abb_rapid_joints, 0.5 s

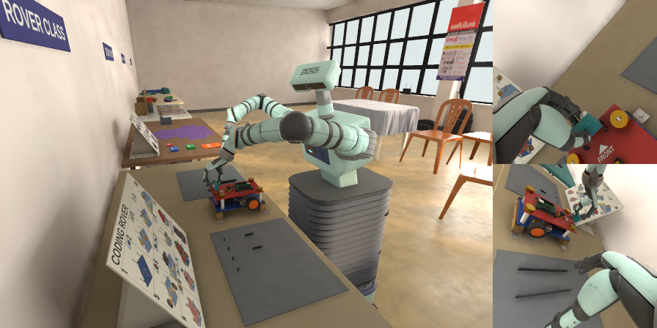R joints 74 105 -55 128 119 -52 11, 462 -270 153, 0 0 -100, 70 71 0, 81, tips 13 -11 103, 20 89 104, 5 90 106. L joints 121 40 -99 94 91 -75 110, 603 4 126, -1 -1 -100, -100 1 1, 18, tips 13 -23 105, 20 -54 106, 6 -54 105. Torso joints 138. Base. Camera 793 930 560, -31 -88 -35, -94 34 -1
T_ROB_R: MoveAbsJ [73.9,105.4,-55.4,127.8,118.5,-52.0,11.0], vmax, fine, tool0;
T_ROB_R: g_MoveTo 80.6;
T_ROB_R: Set_thumb [12.8,-10.6,103.2];
T_ROB_R: Set_index [20.1,89.2,104.3];
T_ROB_R: Set_middle [5.2,89.8,105.6];
T_ROB_L: MoveAbsJ [121.1,39.8,-98.9,93.8,91.4,-75.4,109.6], vmax, fine, tool0;
T_ROB_L: g_MoveTo 18.0;
T_ROB_L: Set_thumb [13.3,-23.2,104.6];
T_ROB_L: Set_index [20.2,-53.7,105.5];
T_ROB_L: Set_middle [6.0,-53.7,105.1];
Set_torso [138.2];
Set_base [0.0,0.0,0.0];

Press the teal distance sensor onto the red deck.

T_ROB_R: Set_thumb [12.9,-11.0,103.5];
T_ROB_R: Set_index [20.1,89.1,104.4];
T_ROB_R: Set_middle [5.1,89.1,105.4];
T_ROB_L: MoveAbsJ [118.8,40.1,-98.7,93.7,89.2,-73.0,108.6], vmax, fine, tool0;
T_ROB_L: g_MoveTo 3.5;
T_ROB_L: Set_thumb [14.0,-38.7,99.5];
T_ROB_L: Set_index [18.9,-45.8,103.3];
T_ROB_L: Set_middle [5.4,-45.7,102.1];
Set_base [0.0,-0.1,0.0];
